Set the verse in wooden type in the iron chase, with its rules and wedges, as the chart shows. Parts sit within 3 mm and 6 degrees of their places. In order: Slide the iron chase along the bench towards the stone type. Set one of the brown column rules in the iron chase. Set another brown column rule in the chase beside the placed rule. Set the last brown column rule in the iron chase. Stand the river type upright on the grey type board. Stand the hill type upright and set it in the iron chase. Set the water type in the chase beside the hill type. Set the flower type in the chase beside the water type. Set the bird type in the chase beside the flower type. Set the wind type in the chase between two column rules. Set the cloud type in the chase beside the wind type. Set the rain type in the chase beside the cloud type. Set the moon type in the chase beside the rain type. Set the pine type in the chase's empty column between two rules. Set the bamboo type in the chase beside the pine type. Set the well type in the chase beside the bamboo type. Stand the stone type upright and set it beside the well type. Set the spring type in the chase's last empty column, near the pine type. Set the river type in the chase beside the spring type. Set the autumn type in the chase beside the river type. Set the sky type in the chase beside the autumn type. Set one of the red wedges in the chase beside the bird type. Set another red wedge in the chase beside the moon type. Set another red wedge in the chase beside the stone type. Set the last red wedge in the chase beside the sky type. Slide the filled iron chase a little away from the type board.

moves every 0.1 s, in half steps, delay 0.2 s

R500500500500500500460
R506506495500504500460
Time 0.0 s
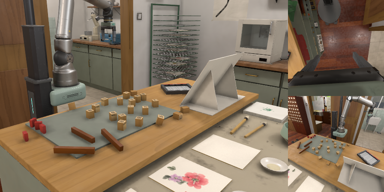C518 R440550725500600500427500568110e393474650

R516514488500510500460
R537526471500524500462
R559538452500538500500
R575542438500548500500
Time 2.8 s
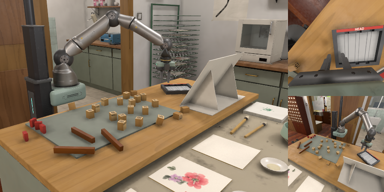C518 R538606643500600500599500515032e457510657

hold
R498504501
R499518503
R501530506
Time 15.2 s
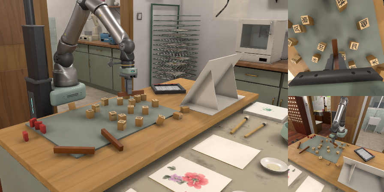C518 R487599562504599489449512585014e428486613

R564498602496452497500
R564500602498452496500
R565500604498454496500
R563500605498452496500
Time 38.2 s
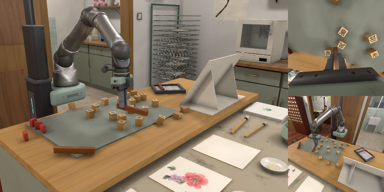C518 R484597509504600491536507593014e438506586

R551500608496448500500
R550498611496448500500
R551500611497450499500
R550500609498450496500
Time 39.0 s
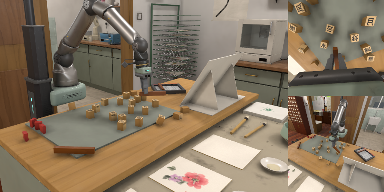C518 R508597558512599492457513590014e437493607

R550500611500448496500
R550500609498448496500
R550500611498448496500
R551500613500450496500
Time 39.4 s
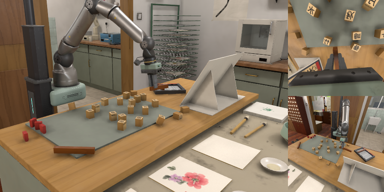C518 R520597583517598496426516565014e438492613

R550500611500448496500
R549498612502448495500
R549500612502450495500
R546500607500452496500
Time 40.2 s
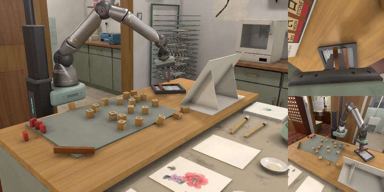C518 R542598631521597511403522494014e449499621

R503544505
R500532500
R499516498
R499506498
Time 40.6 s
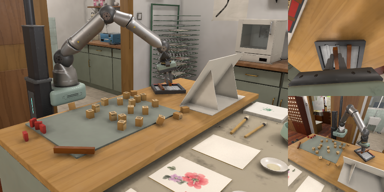C518 R545607637521597514404522486014e454505621

R500502500
R500502500
hold
hold
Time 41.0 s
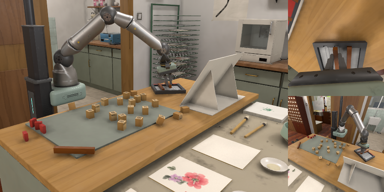C518 R545609637521597514404523486014e455506621

R500502500
R500508500498500501500
R500510500
R500506504
R498502505
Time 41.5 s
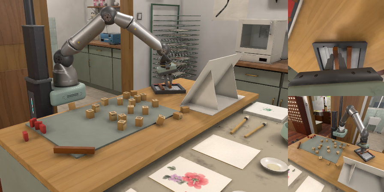C518 R544610636520597513404522486014e455506621

R500506504504500500500
R500508500507500501500
R499506498503500505500
R497502499499500512500
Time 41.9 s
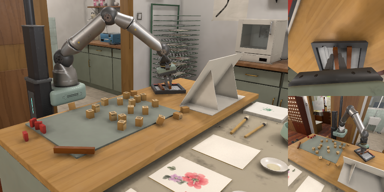C518 R544611637520597515404522486014e456507621

R500504500496500520500
R503504501495500527500
R503504501496500529500
R502506499497500517500
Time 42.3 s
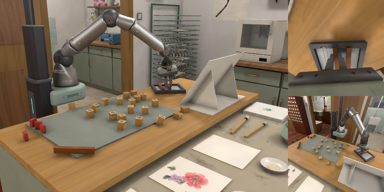C518 R544612637511598515402514486014e459510621

R500510500500500504500
R502510499
R502510499
hold
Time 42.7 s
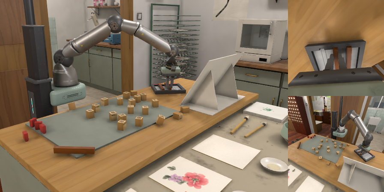C518 R545613637498599514401500486014e464517623

hold
R500502500497500499510
R500502500497500499508
hold
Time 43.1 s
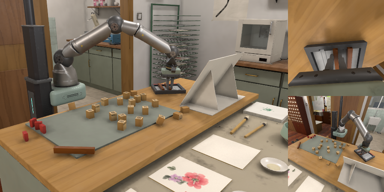C518 R545615637498599514401500486014e464518623

R500500500500500500500
hold
hold
R499476498
R499450498
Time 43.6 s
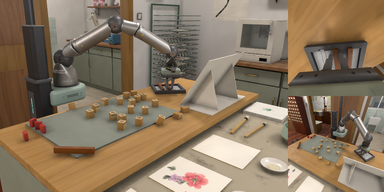C518 R545615637498599514401500486022e464518623

R500440500
R501448502
R501468502
hold
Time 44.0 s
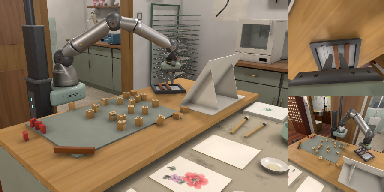C518 R545605637498599514401500486022e462514623

hold
hold
B499500500
B491500500
B476500500
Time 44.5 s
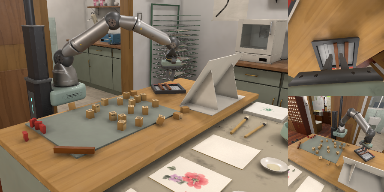C518 R545602637498599514401500486022e461513623

B461500500
B452500499
R499500498 B451500499
B457500500
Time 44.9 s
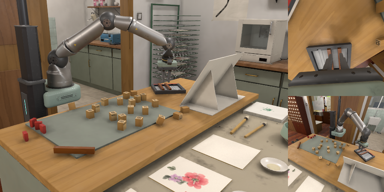C518 R536602628498599514401500486022e455513616

B469500500
B484500500
B497500497
B502500490
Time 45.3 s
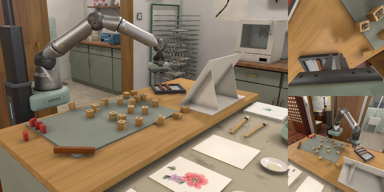C518 R524602615498599514401500486022e441513602

B502500480
B501500471
B500500463
B499500455
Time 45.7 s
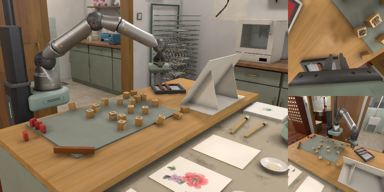C518 R525602608499599514400500490022e441513599

B499500447
B500500440
B500500435
B500500430
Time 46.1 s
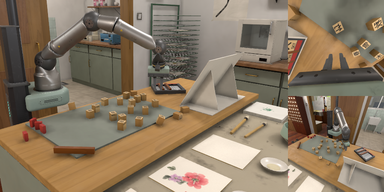C518 R523602583501599514400500505022e439513587

B500500426
B500500423
B500500422
B500500421
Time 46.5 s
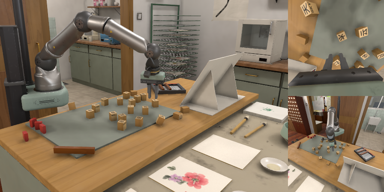C518 R514602547504599513404500527022e433513570

B500500422
B500500424
B500500426
B500500430
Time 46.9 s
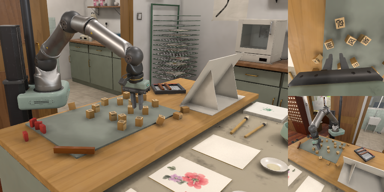C518 R495602510507599512413500550022e422513553

B500500435
B500500441
B500500447
B500500454
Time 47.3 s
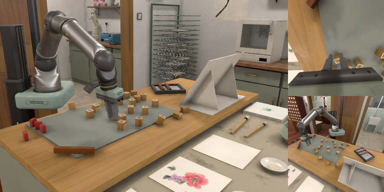C518 R472602483509599510426500567022e409513540

B500500463
B500500472
B500500480
B500500489
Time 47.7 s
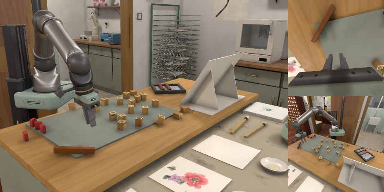C518 R454602469511599509436500576022e399513533

hold
hold
R503500494500508502500 B500500500
R503500484498516502500
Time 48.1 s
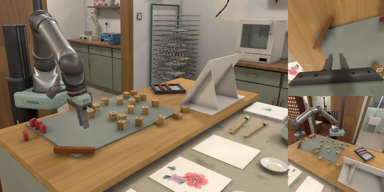C518 R450602466511599509438500578022e396513531

R509500469496530504500
R510500457495546508500
R515500449495556512500
R515502445497558512500
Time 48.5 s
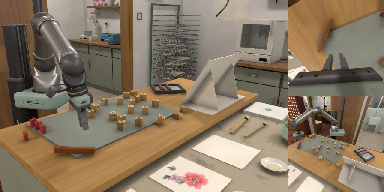C518 R451602461510599505453500588022e398515531

R513506449497552510500
R509510461497544508500
R506514476497528506500
R503518488500512504500
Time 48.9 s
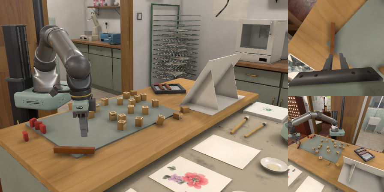C518 R454603450502600500493500600022e407527527

R501512494
R500504498500502500500
R500502500
hold
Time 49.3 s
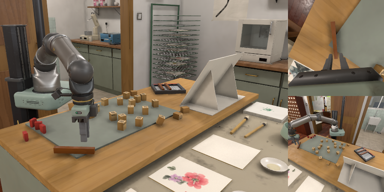C518 R455606447500600500502500600022e410535525

hold
hold
R500520498500500500507
R500540496
R500548496
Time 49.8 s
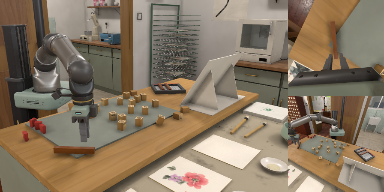C518 R455606447500600500503500600022e410535525

R500542500
R500526500
hold
hold
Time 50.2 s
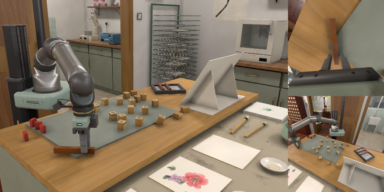C518 R455616447500600500503500600029e411539524

hold
R500500500500500500471
hold
hold
hold
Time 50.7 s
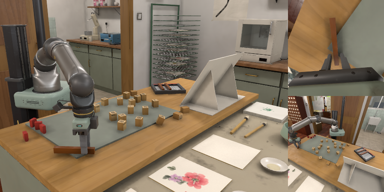C518 R455616447500600500503500600015e411540524

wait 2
R500470500
R500438500
R500424502
R500434500
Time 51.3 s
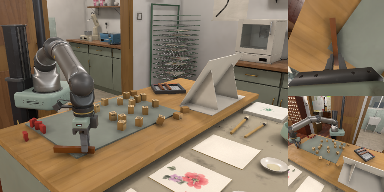C518 R455614447500600500503500600014e411539524

R500460500500500500500
hold
R500500500
hold
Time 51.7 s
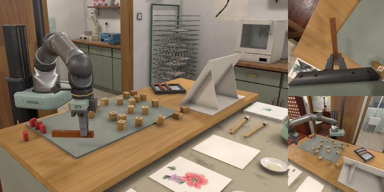C518 R455600447500600500503500600014e410535525

B501501500
B505508500
B512521500
B520534500
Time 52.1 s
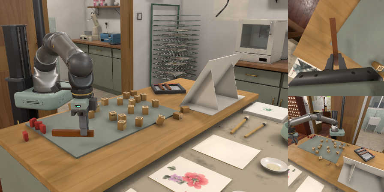C518 R455600447500600500503500600014e410535525

B523540500
B522538500
B517528500
B508514499
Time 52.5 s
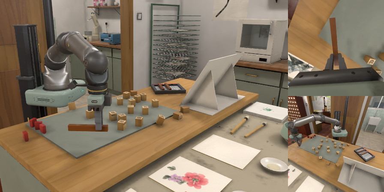C518 R467600460500600500503500600014e420535536

hold
R496500498
hold
hold
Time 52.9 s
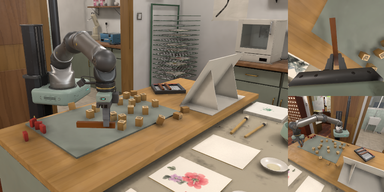C518 R471600464500600500503500600014e426535543

hold
R505500512500502500500
R513498531502506500500
R527498557502514500500
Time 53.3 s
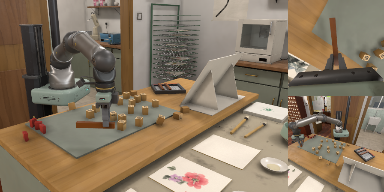C518 R471600464500600500503500600014e426534543

R537500579502518500500
R544498598504522500500
R545498606504524500500
R547500606504524500500
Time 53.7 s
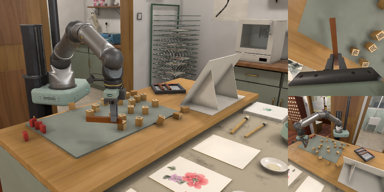C518 R478600479500600501514499599014e428523550

R549498607506524501500
R549500607506524501500
R549500609504524498500
R549500609504524498500
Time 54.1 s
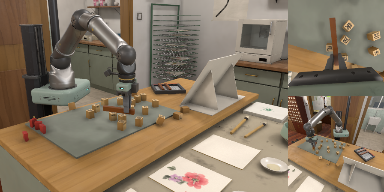C518 R489600503501600504533496594014e432511562

R549500607506524499500
R549500607506524499500
R549498607504524498500
R551498609504524498500
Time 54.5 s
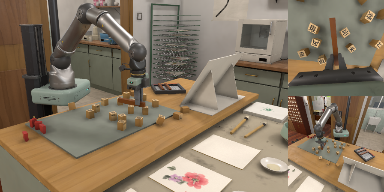C518 R500600527503600507550492586014e436504574

R549500607504524498500
R549500607504524498500
R549500609504524498500
R551500607504524498500
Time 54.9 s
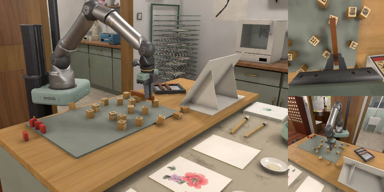C518 R512600551506599509566489575014e440500586

R551500607504524496500
R549500607502524496500
R549498607502524498500
R551500607504524496500
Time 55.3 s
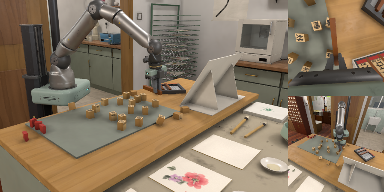C518 R523600575510599511578486561014e444498597

R549502605504524496500
R549500605502526496500
R551498607502526496500
R549500607502524496500
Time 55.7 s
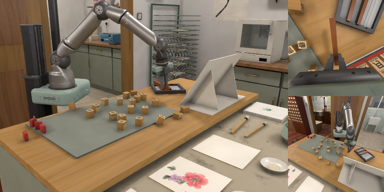C518 R535600598514598510588483544014e449499609

R551500607502524496500
R549500605502524496500
R548500598502522496500
R539504582502518496500
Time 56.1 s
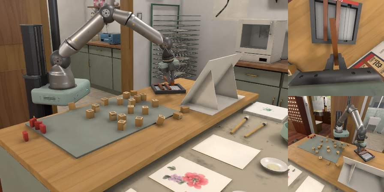C518 R547600622518598509594480526014e454503622

R529512563500514496500
R517528534500508498500
R507544515500504498500
R502542502
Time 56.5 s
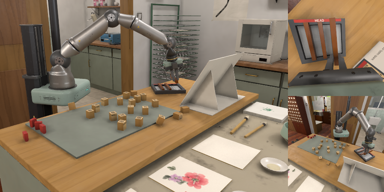C518 R555602639521597507597478514014e458510633

R498528502
R498516498
R500508498
hold
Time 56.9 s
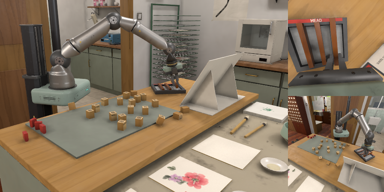C518 R555610639522597507597477513014e460513635

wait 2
R500502500
R502506500
R502508500
R500506498
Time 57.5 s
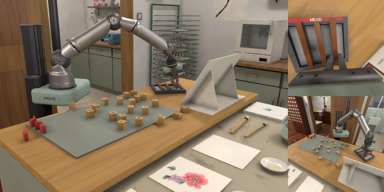C518 R555611639522597507596477513014e461514635

R500502496
R500502496496500500500
R500502500492500501500
R498502500494500505500
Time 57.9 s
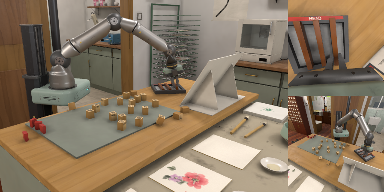C518 R556612639522597507596477513014e461515634

R498502500497500514500
R500502500496500524500
R502504500495500530500
R502504500496500526500
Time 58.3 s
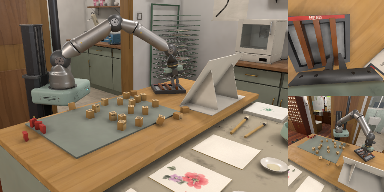C518 R555612639517599503598483514014e463517636

R500508500
R500510500
R500510500
R502508500
